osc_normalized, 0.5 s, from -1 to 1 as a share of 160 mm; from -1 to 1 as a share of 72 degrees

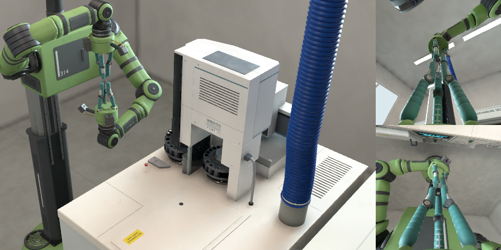R 331 -20 308, 0 0 -100, 62 -78 0, 15. L 331 -20 263, 0 0 100, 1 -100 0, 13. Camera 1555 -1031 1096, -54 65 -53, 76 65 4

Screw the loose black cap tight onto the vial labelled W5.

[0.001, 0.001, -0.044, 0.000, 0.000, 0.000, 1.00, 0.000, 0.000, 0.000, 0.000, 0.000, 0.000, 0.99]
